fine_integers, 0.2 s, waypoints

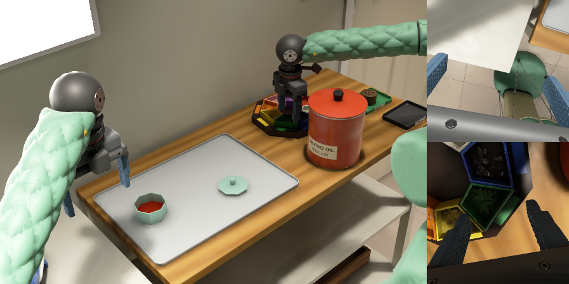R 787 -395 78, 0 0 -100, -98 20 0, 63. L 584 363 320, 0 0 -100, 0 -100 0, 110. Camera -181 707 982, 64 -52 -57, -66 -75 -5
78701,-39524,7810,-19918,24275,-75,6316,58423,36310,31952,-31387,-16,36,11000

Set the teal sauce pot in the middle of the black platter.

79576,-33259,7939,-19813,24375,-65,9298,58464,36371,31895,-31389,-13,33,11000
